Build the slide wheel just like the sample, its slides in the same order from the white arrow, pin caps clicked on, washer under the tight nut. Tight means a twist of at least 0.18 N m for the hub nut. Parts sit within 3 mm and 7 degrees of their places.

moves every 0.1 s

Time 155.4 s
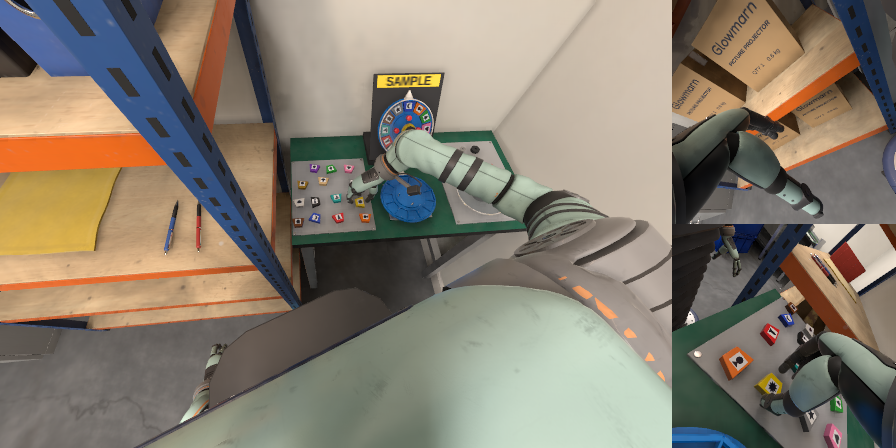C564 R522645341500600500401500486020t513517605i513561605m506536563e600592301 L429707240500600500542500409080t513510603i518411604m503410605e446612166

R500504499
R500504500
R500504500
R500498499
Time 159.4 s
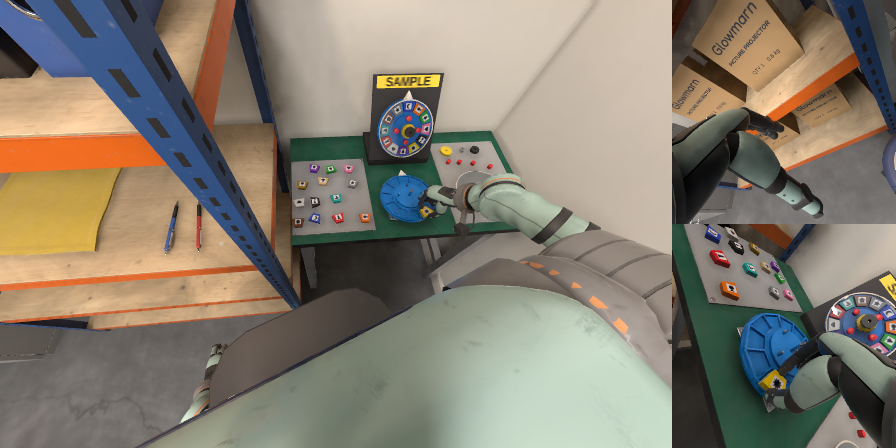C563 R565640331500600500442500582010t512524604i513556605m506538553e623580257 L429707240500600500542500409080t513510603i518411604m503410605e446612166

hold
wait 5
Rt501505499i501495499
R499498500t501500500i500499500
R500497500502500501500t500499500i500501500
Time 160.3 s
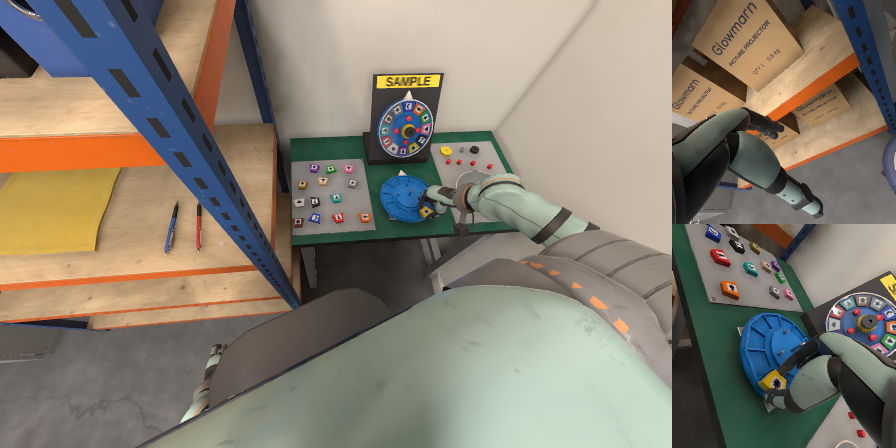C563 R565640331500600500442501582011t513523604i513556605m506538553e623580257 L429707240500600500542500409080t513510603i518411604m503410605e446612166

R500496500504500503500t500498500i500502500
R498496501505500504500i500502500
R497497503505500504500t500497500i500503500
R495497506504500503500t500495500i500504500m500499503
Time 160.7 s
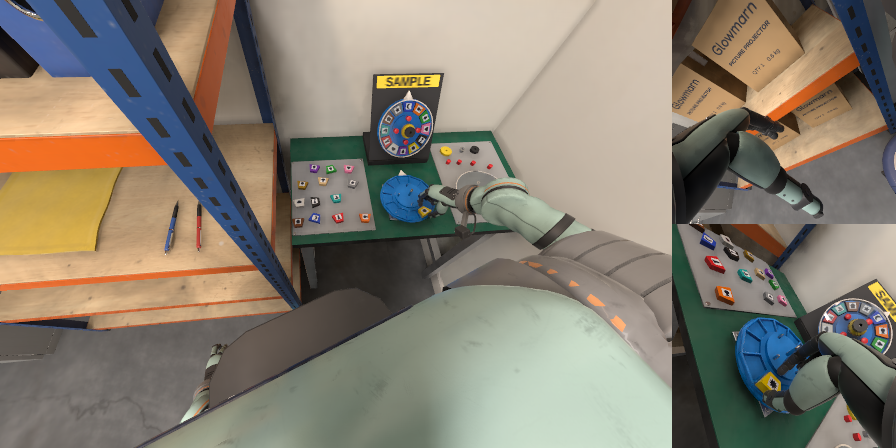C563 R565639332495600507442492581015t513521604i513559605m506538553e622581254 L429707240500600500542500409080t513510603i518411604m503410605e446612166

R494498508503500502500m500499506
R495499506502500501500m500499506
R497498503m499500505
R499495500m499500504
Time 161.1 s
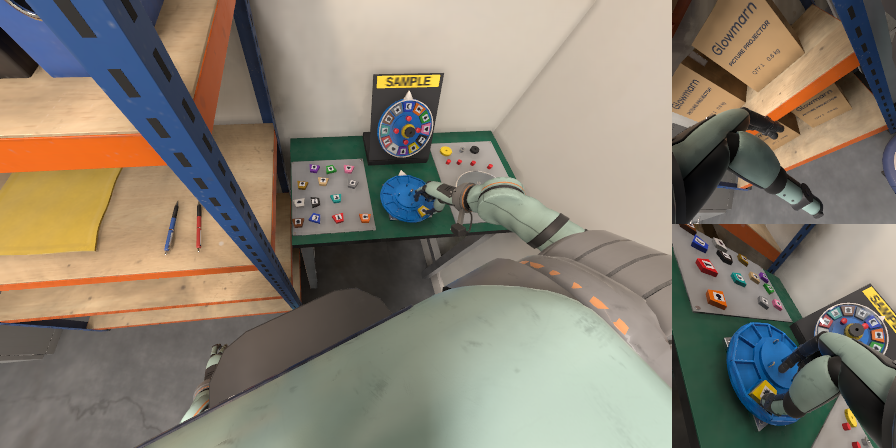C563 R563639335493599510443488581020t513517604i513562605m506536559e621583254 L429707240500600500542500409080t513510603i518411604m503410605e446612166

R499492498499500499500
R490489498498502499500
R479488497497506499500
R465492495496514499500
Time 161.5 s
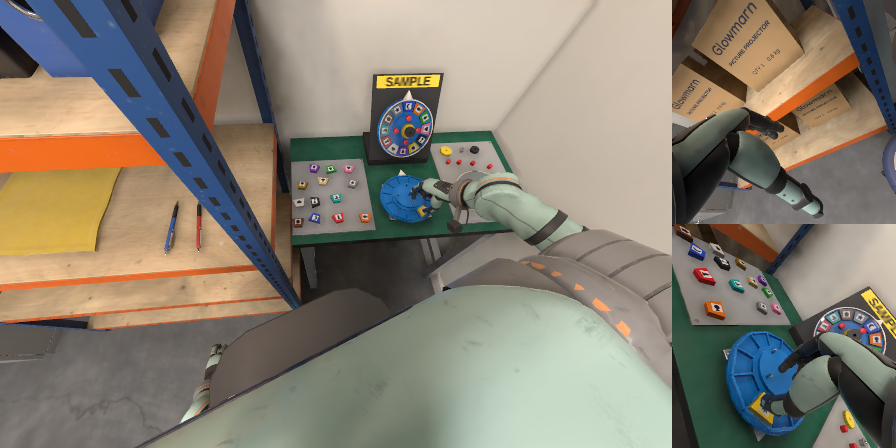C563 R558635334495600507446491584020t513517604i513562605m505536562e620586256 L429707240500600500542500409080t513510603i518411604m503410605e446612166

R453496494497521499500e459557507
R448498494497524499500e444564509
R447498494497525499500
R452501494498522499500
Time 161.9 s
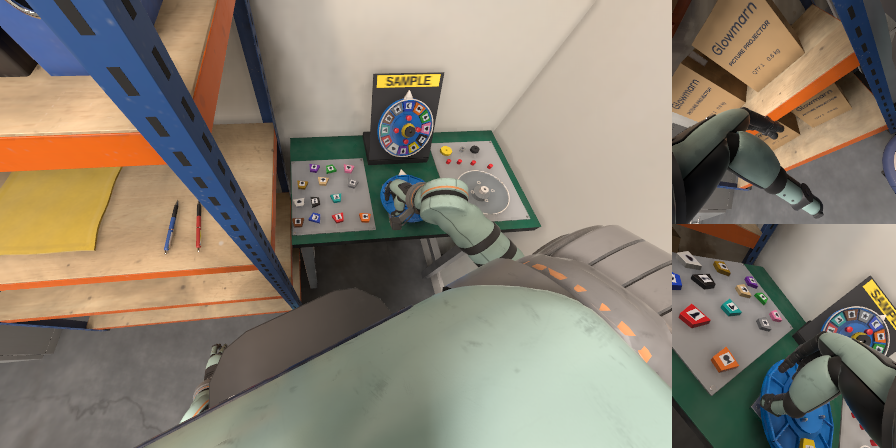C563 R537635331498600503478496598020t513517604i513562605m505536562e597611259 L429707240500600500542500409080t513510603i518411604m503410605e446612166

R461505495498518499500
R475511496497513498500
R488516498497508498500
R496511499498504499500
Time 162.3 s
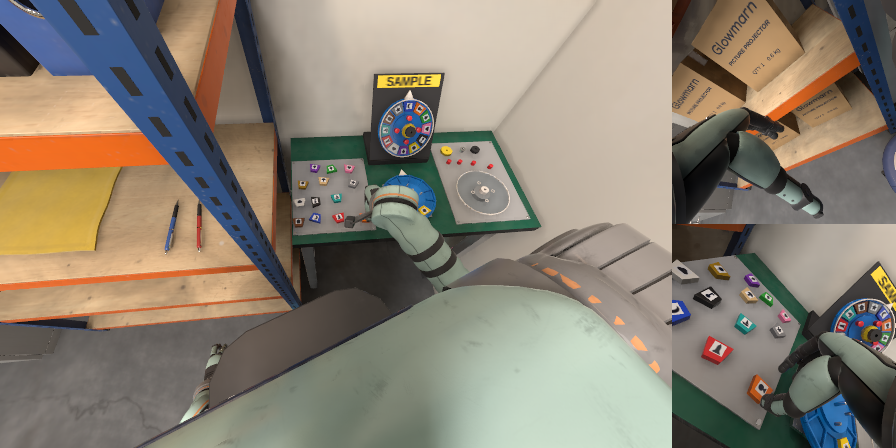C563 R526639330500600500499500600020t513517604i513562605m505536562e578621259 L430707240500600500542500409080t513510603i518411604m503410605e447612166

R500503499
hold
hold
R500499500
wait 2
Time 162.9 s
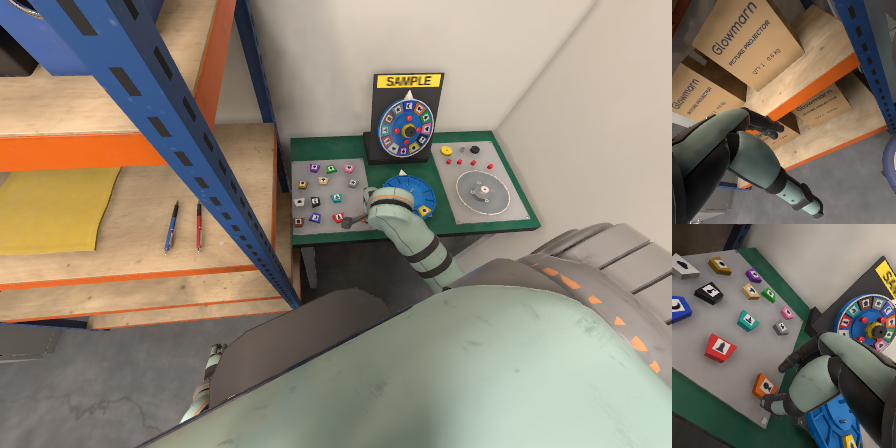C563 R525641329500600499500501600020t513517604i513562605m505536562e577621259 L429707240500600500542500409080t513510603i518411604m503410605e446612166

R501500500
hold
hold
hold
R500505500
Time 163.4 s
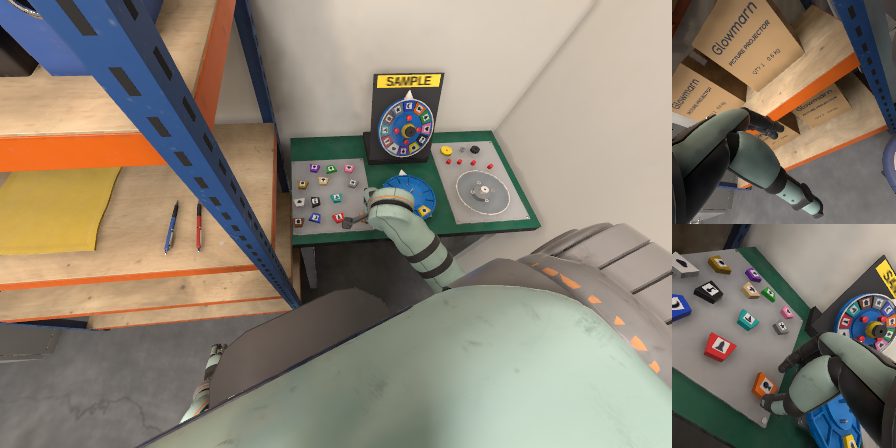C563 R525641329500600499500501600020t513517604i513562605m505536562e577621259 L429707240500600500542500409080t513510603i518411604m503410605e446612166

R500511500
R500512500e509497502
R500509500501499500500
R499505500
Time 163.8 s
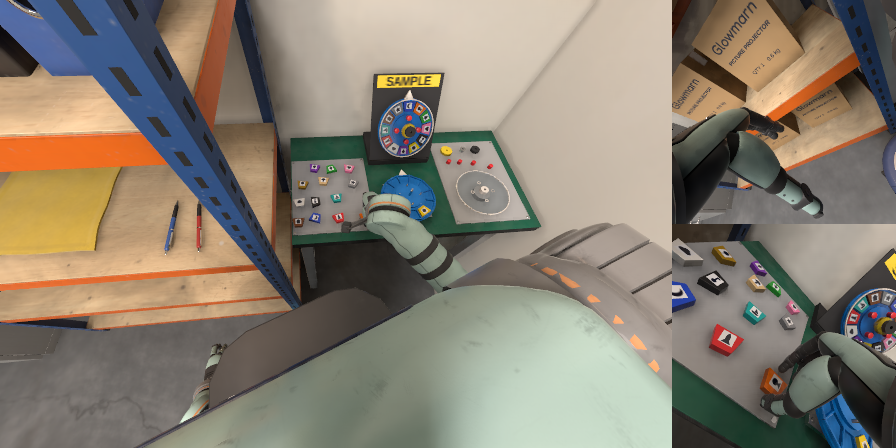C563 R525646329501600500500500600020t513517604i513562605m505536562e580620259 L429707240500600500542500409080t513510603i518411604m503410605e446612166

hold
hold
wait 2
Rt500503500i500497500
Rt500505500i500495500
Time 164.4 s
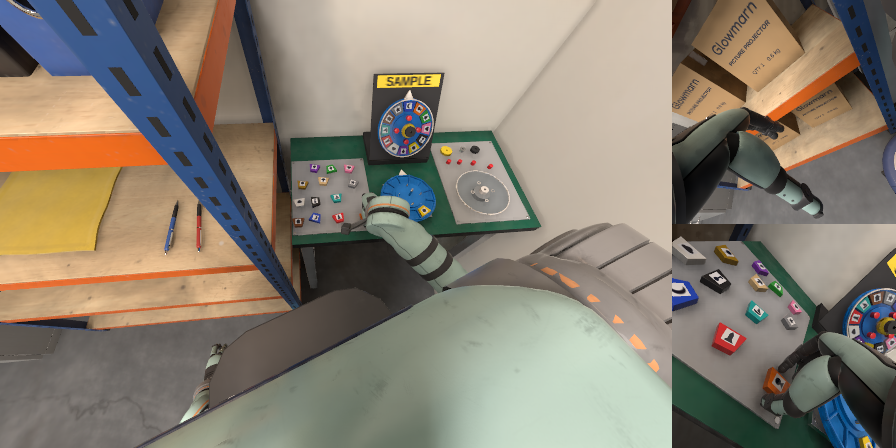C563 R525647329500600500499500600018t513518604i513561605m505536562e581620259 L429707240500600500542500409080t513510603i518411604m503410605e446612166

Ri500495500
Rt500504500i500495500
Rt500504500i500495500
Ri500494500
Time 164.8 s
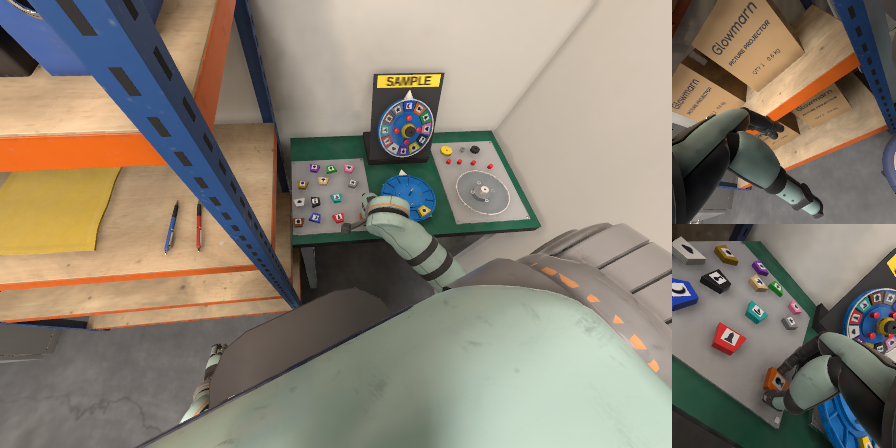C563 R525647329501600500499500600012t513522605i513556606m505536562e581620259 L429707240500600500542500409080t513510603i518411604m503410605e446612166

Rt500501500i500497499
Rt500505499i500494498m500500499
Rt501510497i501490497m500500497
Rt501511497i501490497
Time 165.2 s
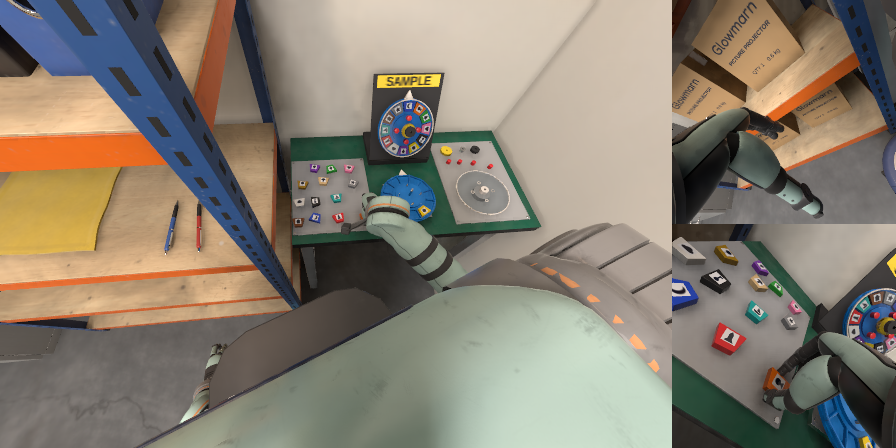C563 R525647329500600500499500600010t513523604i513555605m505536560e581620259 L429707240500600500542500409080t513510603i518411604m503410605e446612166

R500497500t501512497i502489497m500500497
R500486500500502500500m500500497
R501474501500503500500
R508464506500506500500m500500497
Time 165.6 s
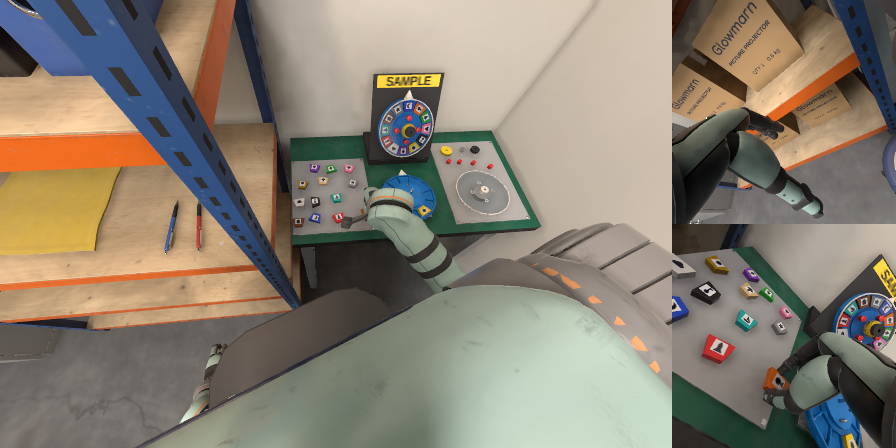C563 R525641330500600500502500600010t513523604i513555605m505537557e577621259 L429707240500600500542500409080t513510603i518411604m503410605e446612166

R517460514500509500500e472507509
R529473525500511500500e485503516
R541488534500512499500m500500498e501499519
R547496537500512499500e510496520
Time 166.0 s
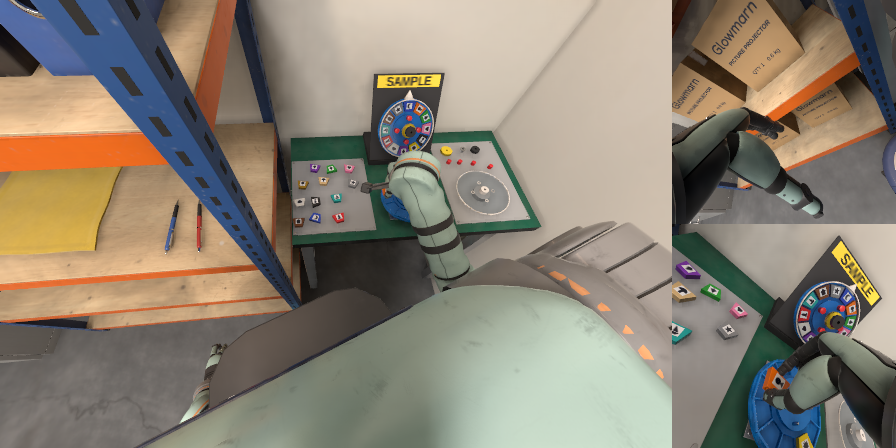C563 R541629342500600500520500598010t513523604i513555605m505537554e571623265 L429707240500600500542500409080t513510603i518411604m503410605e447612166

R548499537500512500500e515494521
R545500536501511500500m500501499e516492521
R541503533501511499500e515492518
R532512525501509499500
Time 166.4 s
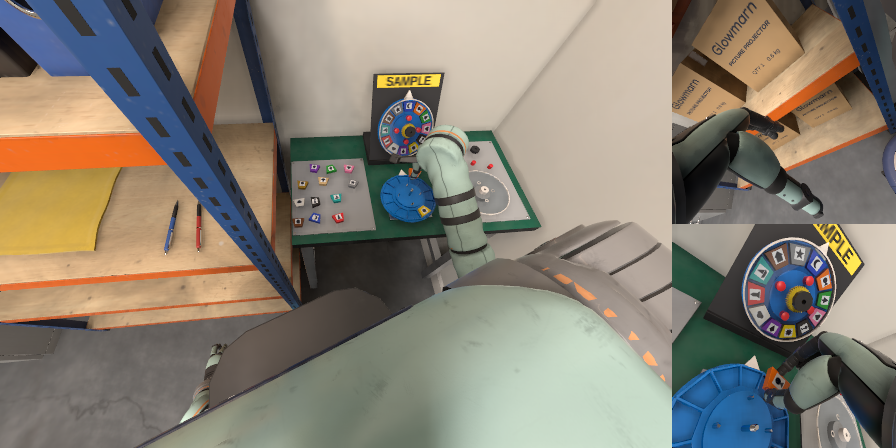C563 R559631357500600499536501593010t513523604i513555605m505537553e577620273 L429707240500600500542500409080t513510603i518411604m503410605e446612166

R521521516501507499500
R510521508501505499500
R503517502501503500500
R500510499
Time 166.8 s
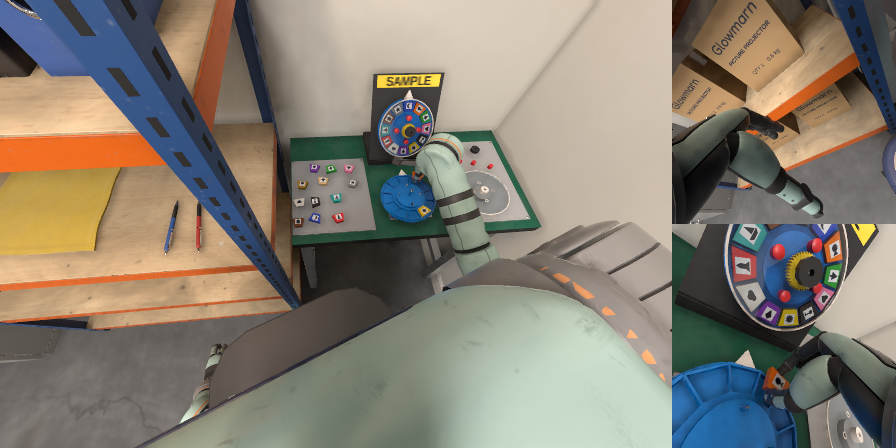C563 R563640360500600500541500591011t513523604i513555605m505538553e580619273 L429707240500600500542500409080t513510603i518411604m503410605e446612166

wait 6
R500498499
hold
hold
Rt501508498i501492498
R500498500t500503499i500497499
Rt500499500i500501500
Rt500499500i500501500
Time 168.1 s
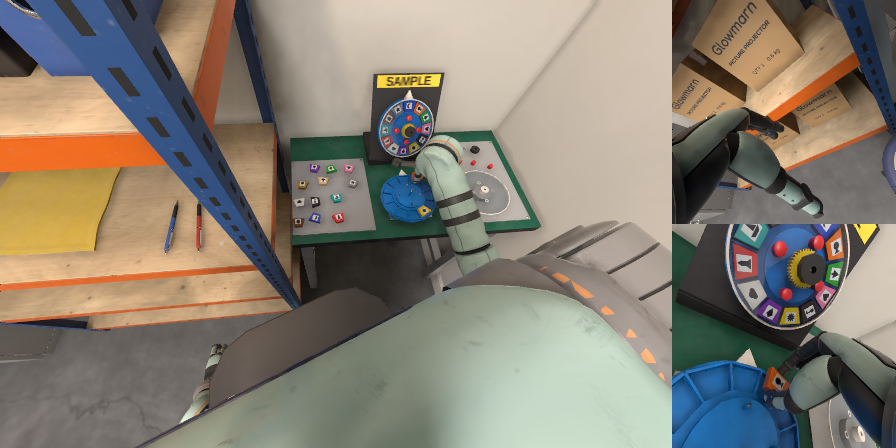C563 R563640360500600500541500591013t513522604i513556605m505538553e580619273 L429707240500600500542500409080t513510603i518411604m503410605e446612166

Rt500498500i500502500
Rt500498500i500502500
Rt500495500i500505500m500500501
Rt500496500m500499505
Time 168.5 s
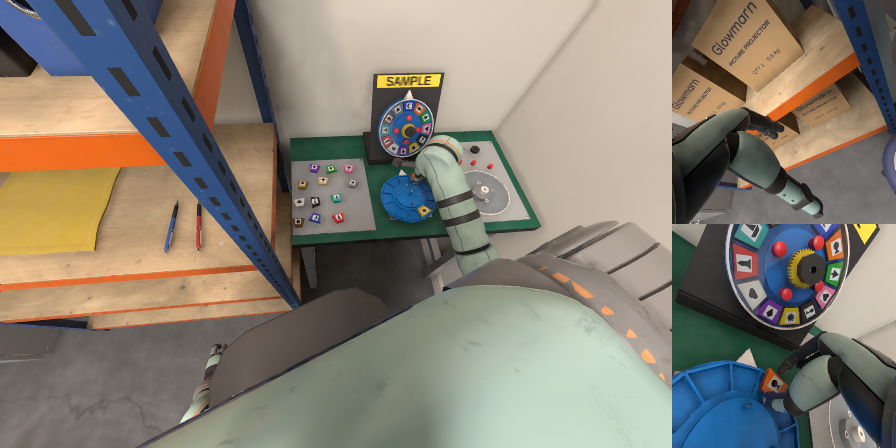C563 R563640360500600500541500591018t513519604i513560605m505537554e580619273 L429707240500600500542500409080t513510603i518411604m503410605e446612166

Rm500499506
Rm500499506
R499498500499500500500m500500505
R500497500498500501500
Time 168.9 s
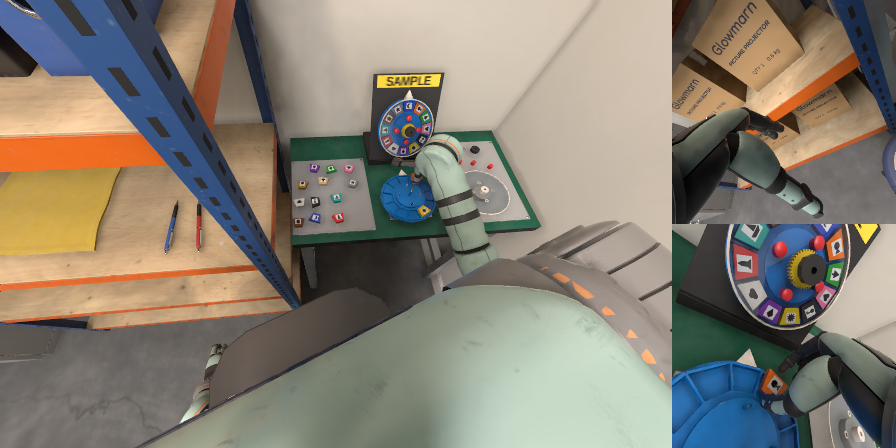C563 R563640360500600499541501591020t512517604i513562606m505536561e580619273 L429707240500600500542500409080t513510603i518411604m503410605e446612166

R500497500497500502500
R499496498495500502500
R498496495493500502500
R496497492494500502500
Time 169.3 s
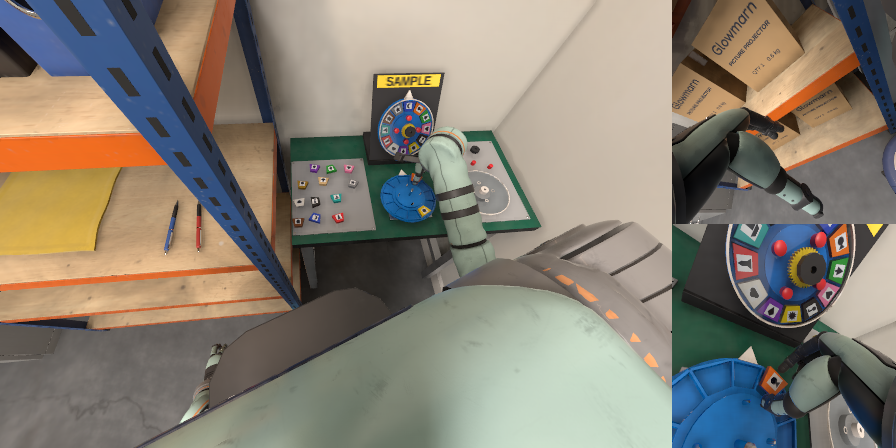C563 R562639358496600491541510591020t512517604i513562606m505536562e577619275 L429707240500600500542500409080t513510603i518411604m503410605e446612166

R495497491496500502500
R497498493
R499498496
R500495499
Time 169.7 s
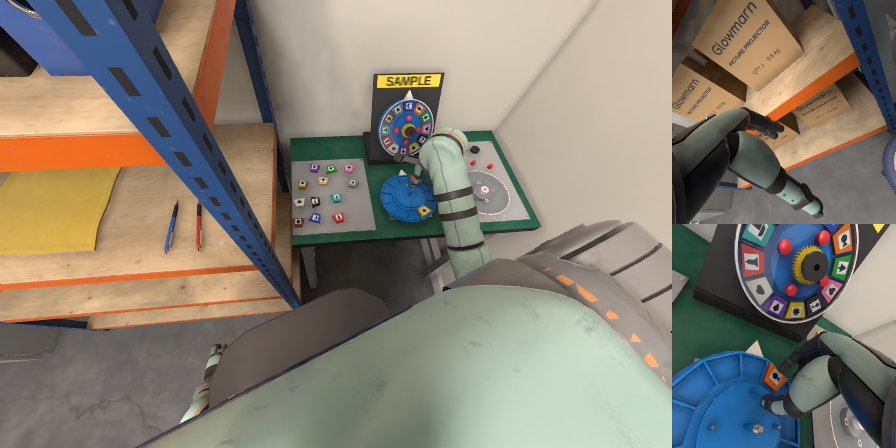C563 R561638356495599489541512590020t512517604i513562606m505536562e575620274 L429707240500600500542500409080t513510603i518411604m503410605e446612166

R499491500501500499500
R495482498502498499500
R488474493503494500500e496501503
R472479485503489500500e495502496
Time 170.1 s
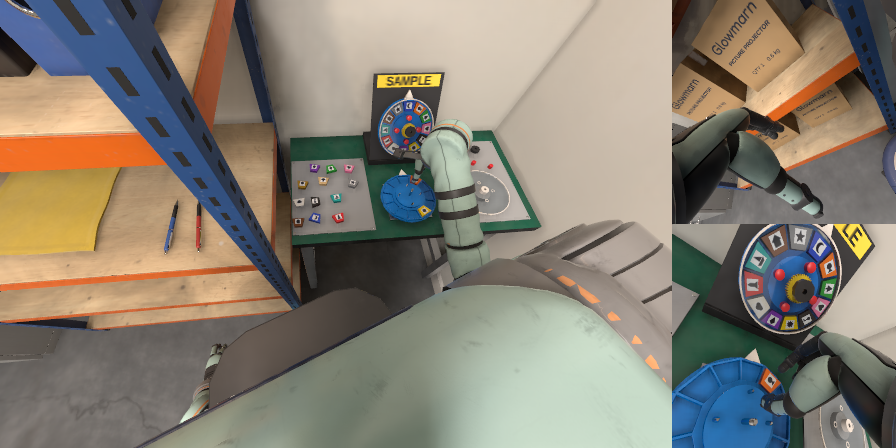C564 R557630354496600492535509593020t512517604i513562606m505536562e574620275 L429707239500600500542500409080t513510603i518411604m503410605e446612166

R456489478502484500500e492504490
R449495474502482500500
R448499473502481500500
R448499473502481501500
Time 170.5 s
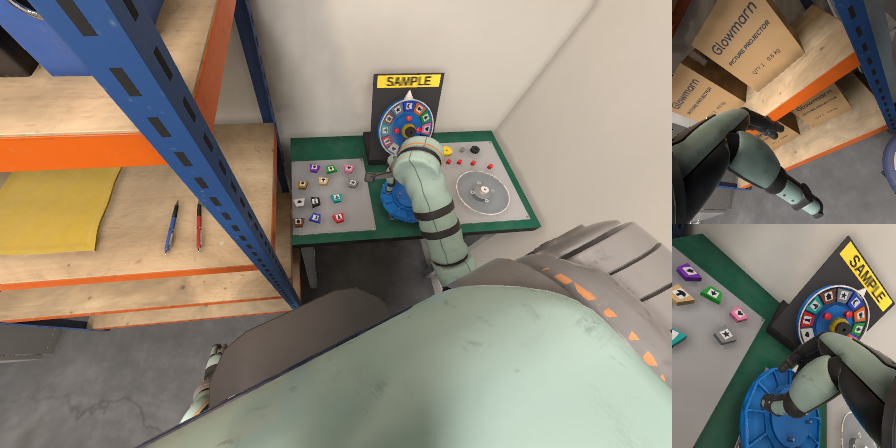C563 R535629343499600495509505600020t512517604i513562606m505536562e570622270 L429707240500600500542500409080t513510603i518411604m503410605e446612166

R448499473502481501500e494502494
R448500473502481500500e494502498
R450502474502482500500e494502500
R459511479501484500500e503499501
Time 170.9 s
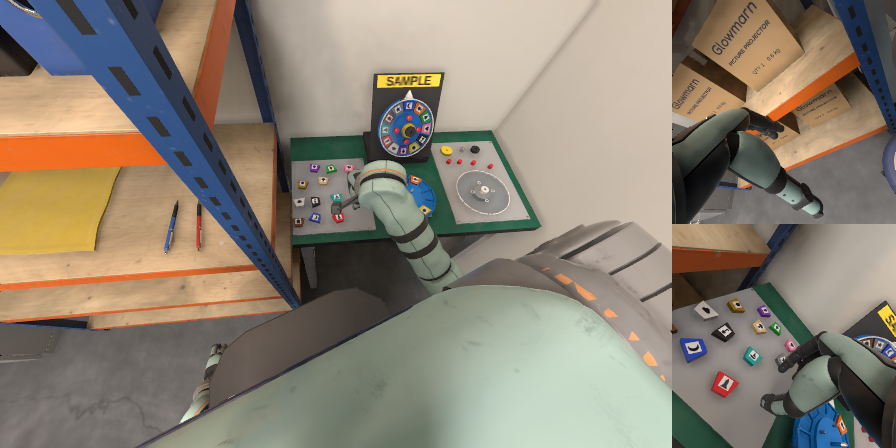C563 R513630332500600499481501598020t513517604i513562606m505536562e567623269 L429707240500600500542500409080t513510603i518411604m503410605e446612166

R471521485501486500500e513497502
R485525491501490501500e519496502
R496523497500494501500e519495502
R500513500499497501500e512496501
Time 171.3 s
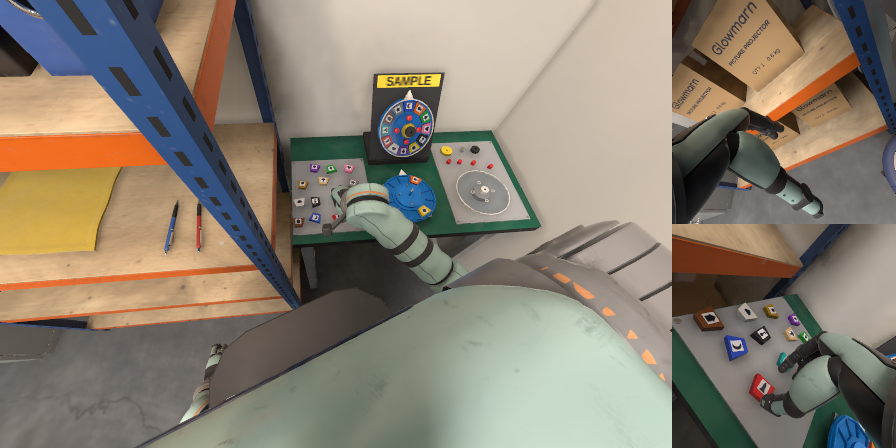C563 R507639329501600500469500595020t513517604i513562606m505536562e573621270 L429707240500600500542500409080t513510603i518411604m503410605e446612166

Re505498500
R500500500
hold
hold
hold
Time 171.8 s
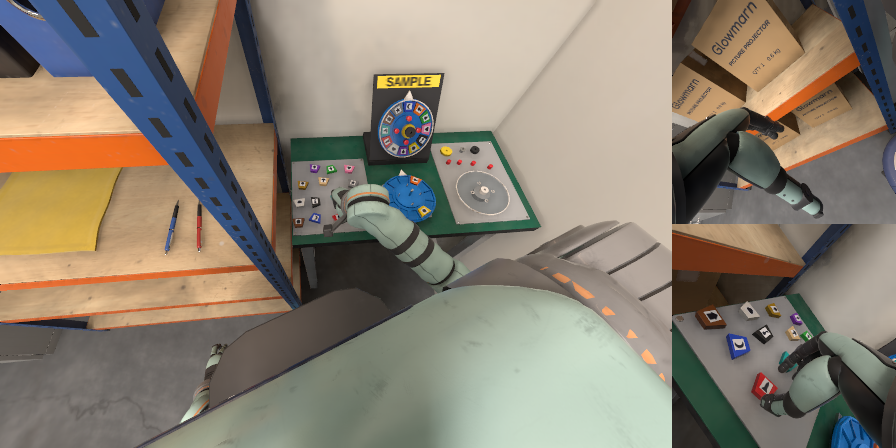C563 R507641329500600499468501595020t513517604i513562606m505536562e574621270 L429707240500600500542500409080t513510603i518411604m503410605e446612166

R500505500500499500500
R500511500501498500500
R500512500
R499510499500499500500
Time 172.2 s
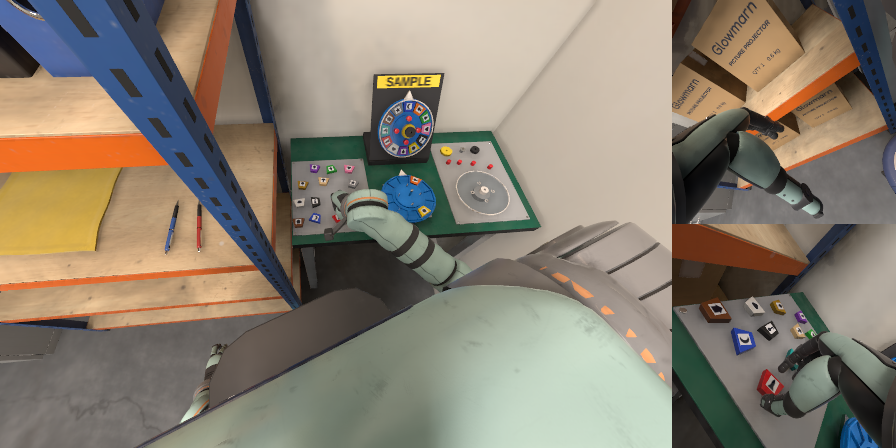C563 R507645329500600500467500594020t513517604i513562606m505536562e576620270 L429707240500600500542500409080t513510603i518411604m503410605e446612166

R500505499
hold
hold
hold
Rt500505500i499495500
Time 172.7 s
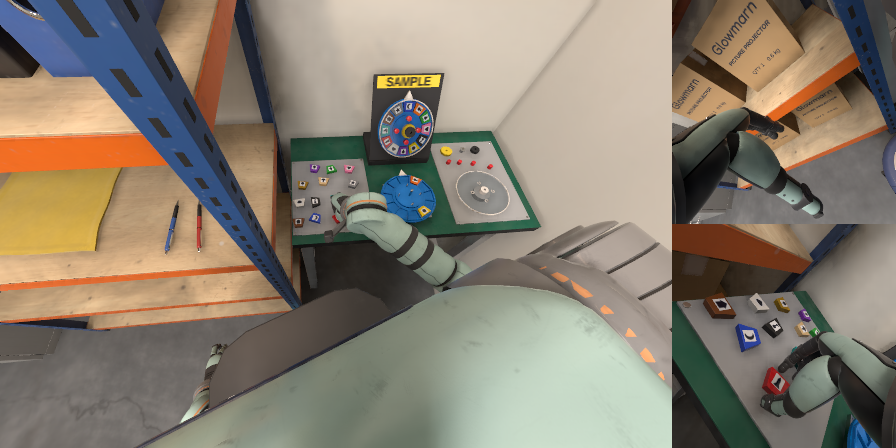C563 R507647329500600500466500594020t513517604i513562606m505536562e577620270 L429707240500600500542500409080t513510603i518411604m503410605e446612166

hold
Ri500494500
Rt500504500i500494500
Rt500504500i500494500
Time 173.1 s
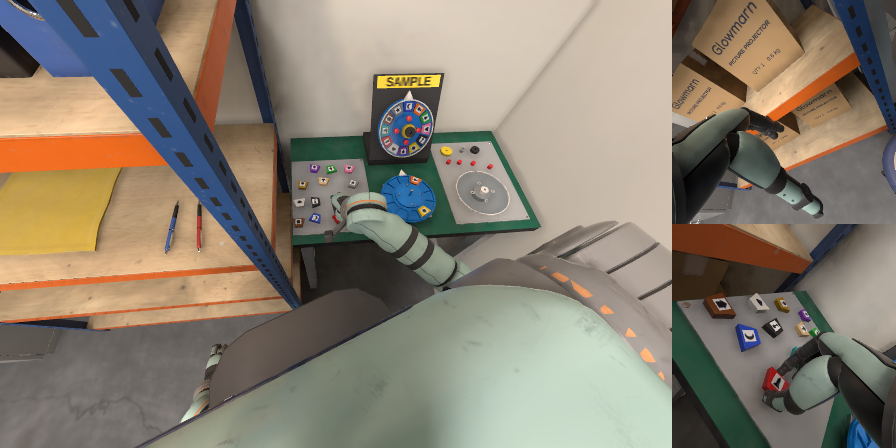C563 R507647329500600500466500594012t513522604i513556606m505536562e577620270 L429707240500600500542500409080t513510603i518411604m503410605e446612166

Rt500501500i500498499
Rt500504499i501494498
Rt501509498i502491497m500500497
Rt501511497i502489497
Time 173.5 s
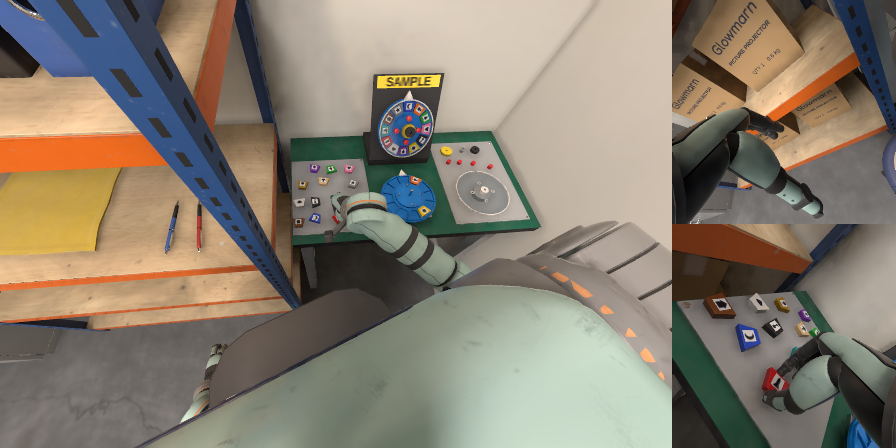C563 R507647329500600500466500594011t513522604i513554605m505537561e577620270 L429707240500600500542500409080t513510603i518411604m503410605e446612166

Ri501490497
R500494500500498500500t501511497i501489497m500500497
R500486500500496500500
R501481501500489500500m500500497
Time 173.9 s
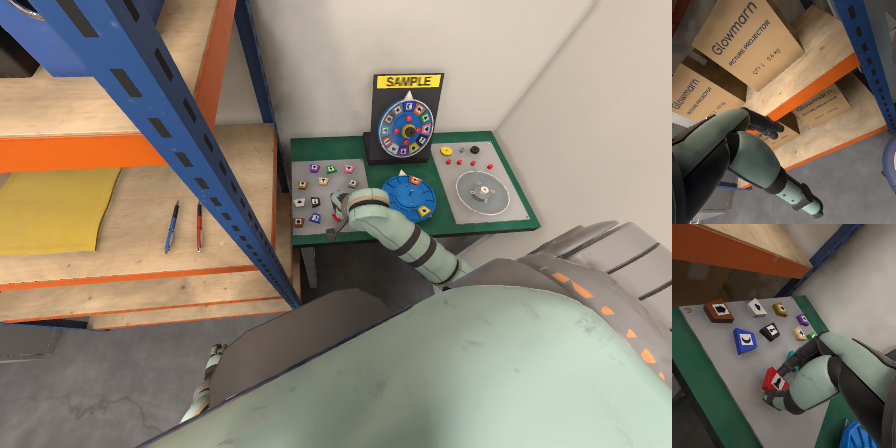C563 R507643329500600500461500592010t513523604i513554605m505537557e577620271 L429707240500600500542500409080t513510603i518411604m503410605e446612166

R504478501500479500500
R511479502500472500500m500500498
R519483503499468500500
R524488504499466501500m500500498
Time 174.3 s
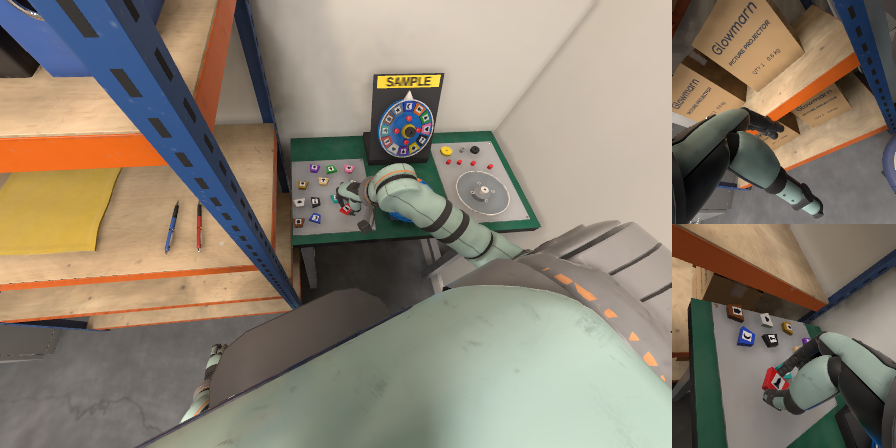C563 R513635330501600500425500567010t513523604i513554605m505537555e591611281 L429707240500600500542500409080t513510603i518411604m503410605e446612166

R526494505499466501500
R527497505499466500500
R528498505499466500500m500501499e527464514
R528498505499466500500e518471511
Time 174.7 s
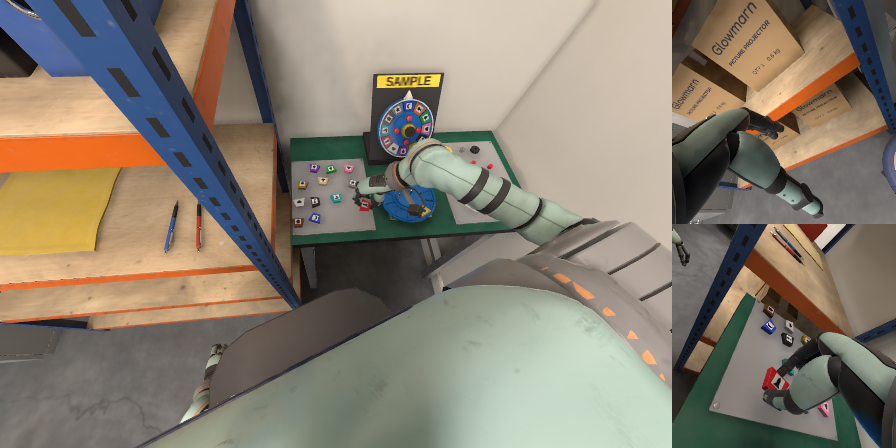C563 R525634332501600500402501520011t513523604i513554605m505537553e607593288 L429707240500600500542500409080t513510603i518411604m503410605e446612166

R527499506500466500500
R527499506500466501500
R528500505499466501500
R525503505499467500500
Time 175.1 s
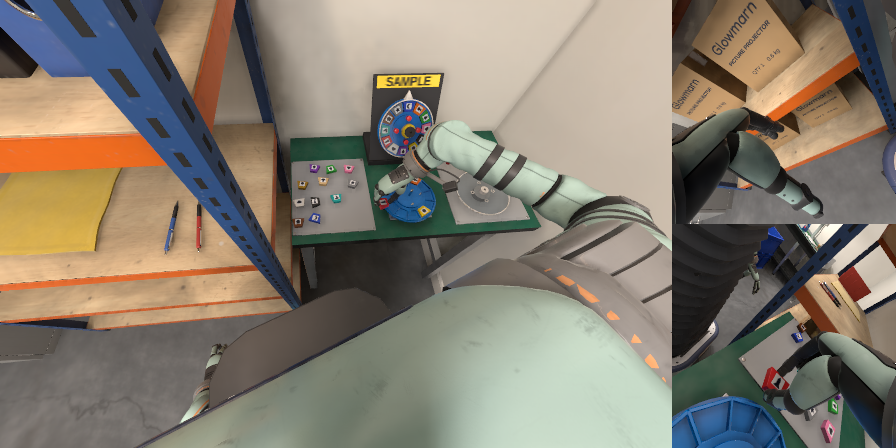C563 R537635334499600500405500469011t513523604i513554605m505538553e611584294 L429707240500600500542500409080t513510603i518411604m503410605e446612166

R521507504500470499500
R514510502500477499500e492504510
R507512500499486499500
R502508500500494499500
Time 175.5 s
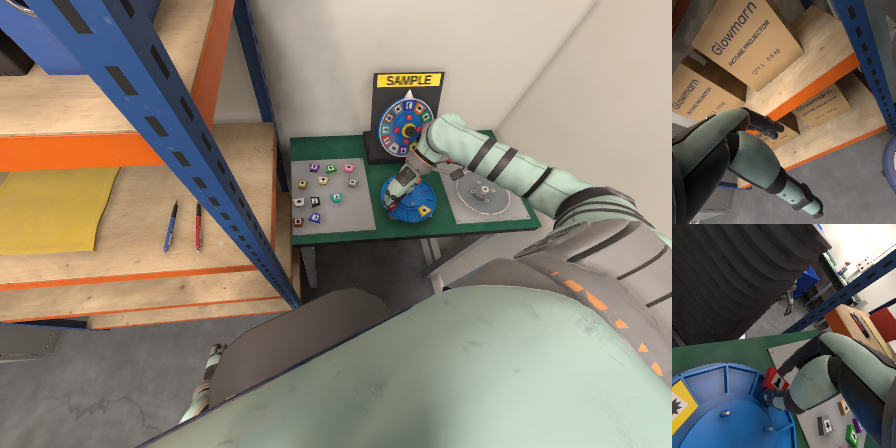C564 R543639335500600500418500443011t513523604i513554605m505538553e608584298 L429707239500600500542500409080t513510603i518411604m503410605e446612166

R500503499500498500500
hold
hold
hold
Rt500505499i501494499
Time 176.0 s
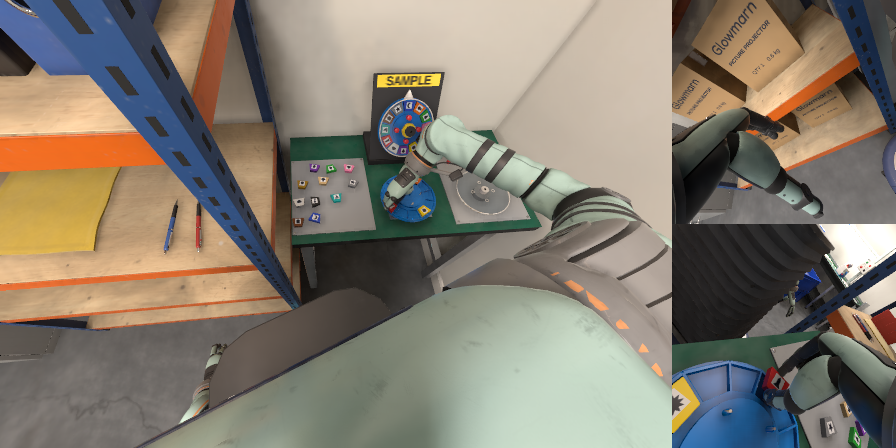C564 R543640335500600500419499442011t513523604i513554605m505538553e607585298 L429707239500600500542500409080t513510603i518411604m503410605e446612166

R499498499501500499500t501500500i500499500
R499497499502500498500t500499500i500501500
R499496499502500497500t500498500i500501500
R501495500503500495500t500498500i500502500
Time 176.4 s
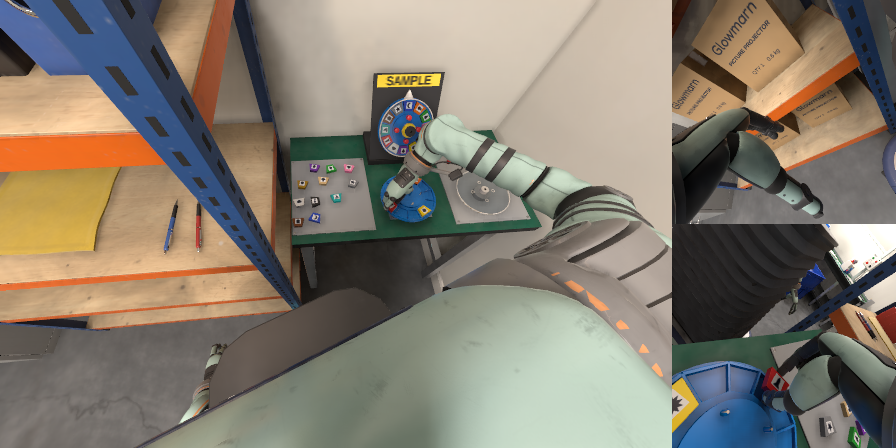C564 R543639335503600502419504442014t513521604i513556606m505538553e607584298 L429707239500600500542500409080t513510603i518411604m503410605e446612166

R503495502504501494500t500497500i500503500
R506497504504500495500t500496500i500506500m500499503
R508498505502500497500t500497500m500500505
R506498504501500498500m500500505
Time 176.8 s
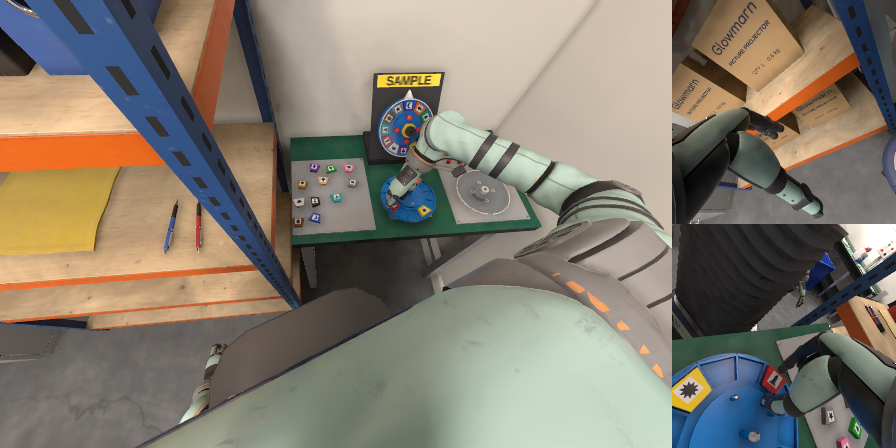C564 R546639337510599507419512443020t513517604i513562606m505537557e608582299 L429707239500600500542500409080t513510603i518411604m503410605e446612166

R503498502m500500505
R500495500500500501500m500500504
R497492498m500499503
R487489497499497501500m500500502
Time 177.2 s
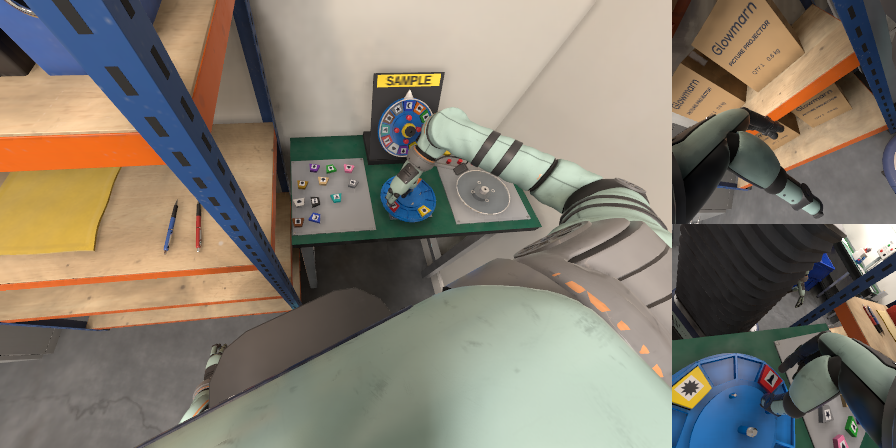C564 R545637337509599507419511442020t513517604i513563606m505537561e609581299 L429707239500600500542500409080t513510603i518411604m503410605e446612166

R475487495498493501500
R461491493497487501500
R449496491497482501500
R443497490497480501500
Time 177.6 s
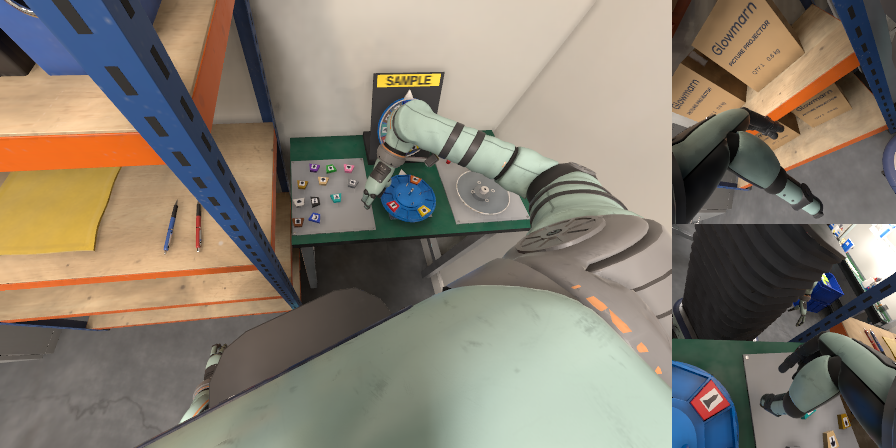C564 R526634334506600504434507425020t513517604i513563606m505537562e598584309 L429707239500600500542500409080t513510603i518411604m503410605e446612166

R443498490498479502500e449516527
R444498490498480502500e446514523
R445498490498480502500e444509521
R451501491498482502500e448506515
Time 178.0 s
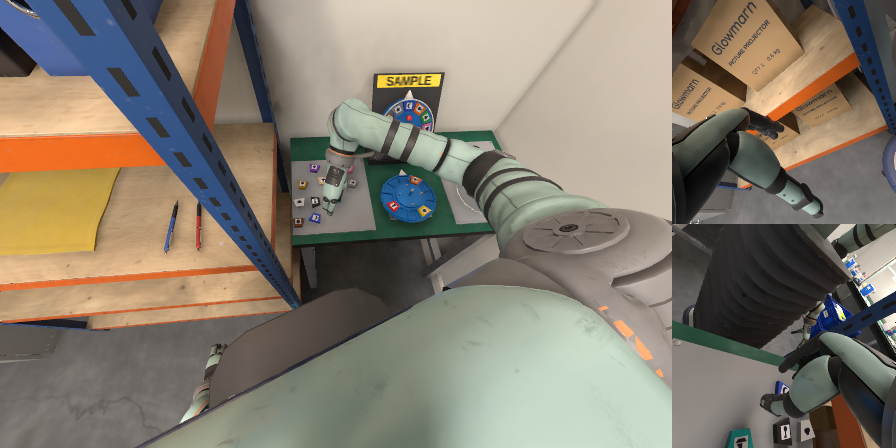C564 R502635330503600502461503408020t513517604i513563606m505537562e575590321 L429707239500600500542499409080t513510603i518411604m503410605e446612166

R460505492499485502500e455506508
R474511494499489502500
R488515497499493502500
R497510498500497502500
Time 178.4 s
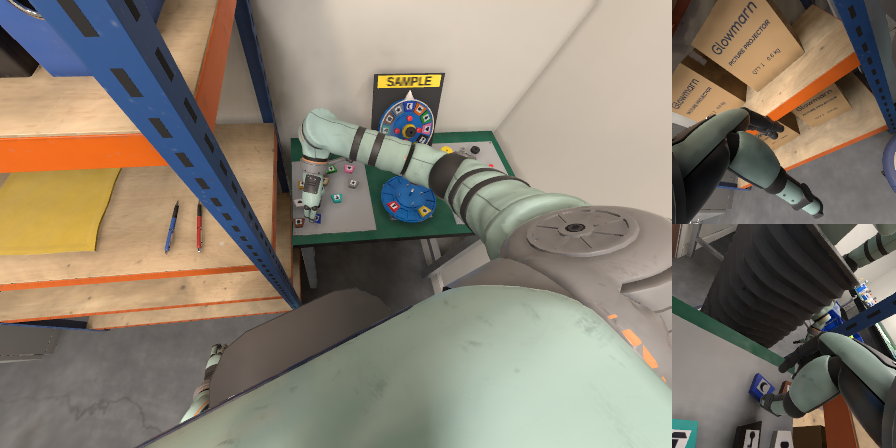C563 R492640328501600500475500403020t513517604i513563606m505537562e560593322 L430707239500600500542499409080t513510603i518411604m503410605e447612166

R500503499
hold
hold
R501505500500501500500
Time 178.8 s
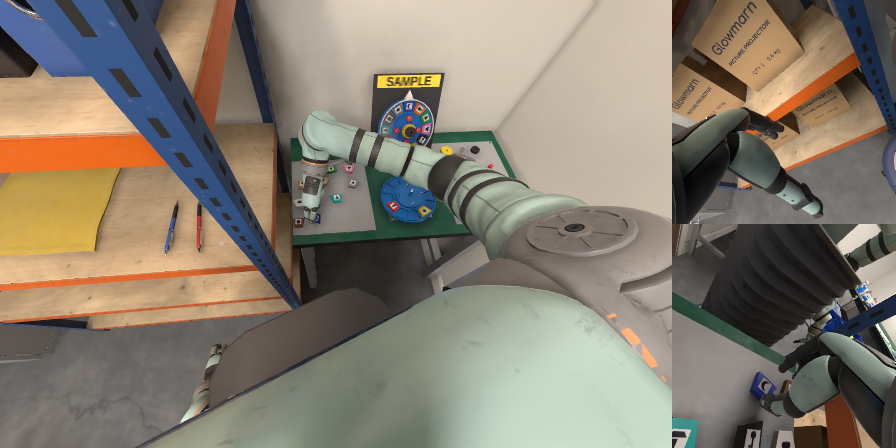C563 R492641328500600500475500403020t513517604i513563606m505537562e559593322 L429707239500600500542500409080t513510603i518411604m503410605e447612166

R500511500500502500500
R500511500
R500509500
R500505499
